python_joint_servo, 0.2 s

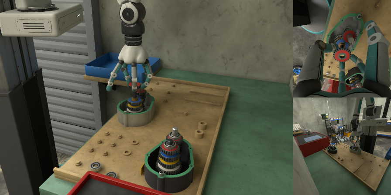R joints 17 33 130 -1 17 31, 426 -114 153, 0 -1 -100, 68 -73 1, 47, tips 0 -31 146, 89 -29 145, 19 25 147, -18 26 146, -90 -29 145. Torso joints 837. Base. Camera 527 -1002 527, -6 90 -43, 100 6 0
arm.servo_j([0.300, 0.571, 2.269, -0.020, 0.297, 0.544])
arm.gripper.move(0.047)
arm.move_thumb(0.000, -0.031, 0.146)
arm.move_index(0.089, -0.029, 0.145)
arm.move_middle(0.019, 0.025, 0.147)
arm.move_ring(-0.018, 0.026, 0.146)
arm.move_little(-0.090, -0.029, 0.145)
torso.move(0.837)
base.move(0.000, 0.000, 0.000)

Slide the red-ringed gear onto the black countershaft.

arm.servo_j([0.298, 0.572, 2.272, -0.017, 0.289, 0.555])
arm.gripper.move(0.032)
arm.move_thumb(0.000, -0.022, 0.143)
arm.move_middle(0.014, 0.019, 0.144)
arm.move_ring(-0.014, 0.021, 0.143)
arm.move_little(-0.089, -0.029, 0.145)
